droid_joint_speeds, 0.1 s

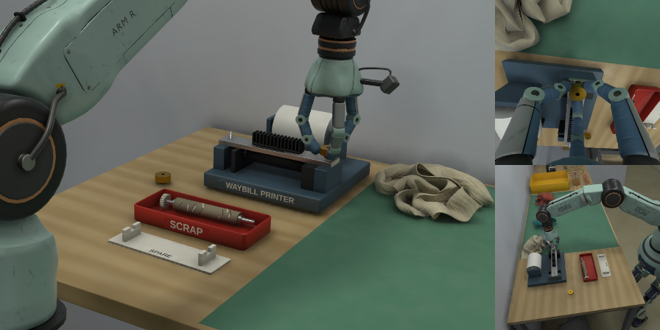R joints 28 44 60 5 68 -167, 543 -298 99, -2 0 -100, -74 67 1, 24, tips 0 -20 147, 17 10 148, -18 10 148. Torso joints 209. Base. Camera -737 -372 519, 93 15 -34, 17 -98 4

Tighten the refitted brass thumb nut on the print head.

[-0.02, -0.01, 0.03, -0.06, -0.05, 1.77, 0.94, 0.000, 0.056, -0.005, -0.017, -0.003, -0.024, 0.066, -0.033, -0.024, 0.000, 0.000, 0.000, 0.00]
